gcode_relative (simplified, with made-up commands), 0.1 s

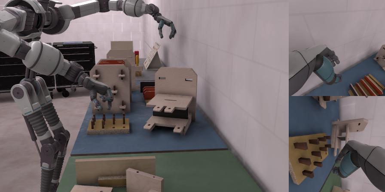R 571 -504 132, 39 -67 -63, 86 51 -2, 7, tips 21 38 153, 24 77 155, 8 54 93. L 811 356 416, -1 -47 -88, -100 2 -1, 42, tips 21 -27 153, 34 -89 154, 9 -89 154. Base. Camera 960 -1846 565, -14 95 -26, 99 14 -1

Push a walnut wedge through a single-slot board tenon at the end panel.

T1 G91 G1 X-2.1 Y-0.3 Z-3.1 A3.1 B0.1 C-2.7 S6.8
T2 G91 G1 X0.0 Y0.0 Z0.0 A0.0 B0.0 C0.0 S42.2
